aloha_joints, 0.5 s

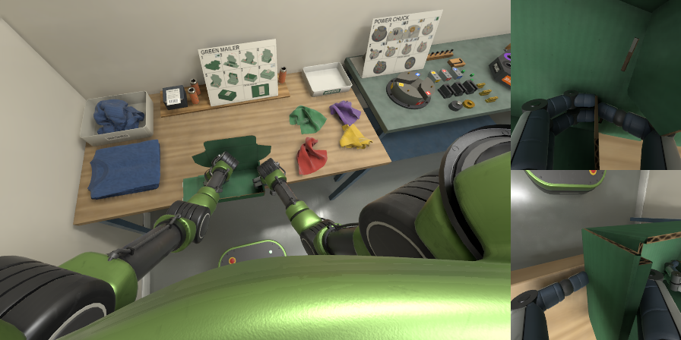R joints -14 -1 76 -18 -73 -69, 449 -115 808, 12 40 -91, -3 92 40, 4, tips 0 -17 128, 12 5 131, -12 5 129. L joints -26 22 41 -36 -85 -44, 510 94 799, 9 2 -100, -13 99 1, 0, tips 0 9 124, 12 -7 125, -12 -5 127. Torso joints 803. Base. Camera 94 -13 1786, 41 -9 -91, -21 -98 0
[-0.453, 0.381, 0.716, -0.629, -1.488, -0.772, 0.00, 0.000, 0.009, 0.124, 0.012, -0.007, 0.125, -0.012, -0.005, 0.127, -0.236, -0.025, 1.322, -0.320, -1.269, -1.201, 0.03, 0.000, -0.017, 0.128, 0.012, 0.005, 0.131, -0.012, 0.005, 0.129, 0.803, 0.000, 0.000, 0.000]

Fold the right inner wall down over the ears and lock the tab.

[-0.460, 0.401, 0.624, -0.634, -1.439, -0.727, 0.00, 0.000, 0.000, 0.120, 0.012, -0.001, 0.124, -0.012, -0.001, 0.125, -0.238, -0.034, 1.331, -0.315, -1.267, -1.203, 0.00, 0.000, -0.005, 0.122, 0.012, -0.008, 0.122, -0.012, -0.005, 0.122, 0.802, 0.000, 0.000, 0.001]
